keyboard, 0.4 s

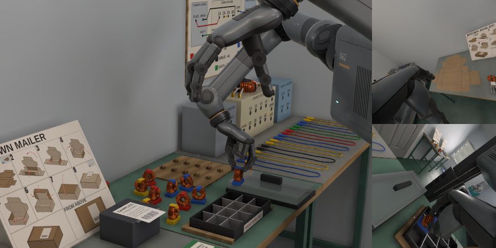R 166 566 1591, -3 98 -20, 94 -4 -35, 15, tips 16 31 123, 25 62 124, 6 62 124, -14 42 56. L 73 184 870, 0 100 0, 99 0 14, 96, tips 17 13 122, 29 -106 123, 6 -107 125, -18 -107 121. Base. Camera 687, 0 27 96, 100 -1 0

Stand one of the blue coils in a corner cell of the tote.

R> a15 f24 s11 e7 x15
